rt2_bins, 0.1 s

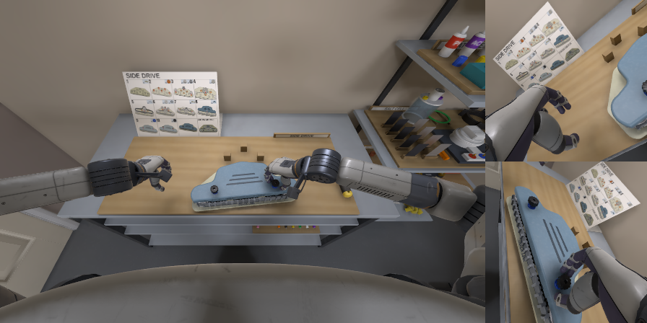R 432 -120 107, 0 -1 -100, 68 73 -1, 36, tips 15 20 125, 24 71 126, 6 71 125, -10 41 58, -22 41 53. L 419 263 154, 0 0 -100, -100 0 0, 46, tips 15 -16 124, 23 -77 126, 6 -76 126, -10 -40 66, -22 -39 60. Base. Head 0 54. Camera 123 0 674, 58 0 -81, 0 -100 0

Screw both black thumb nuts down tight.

0 128 128 128 128 128 154 162 127 128 128 128 126 128 128 128 128 128 128 128 128 129 130 128 111 128 128 128 128 145 128 128 128 128 128 128 128 128 128 128 128 128 128 128 128 128 128 128 128 128
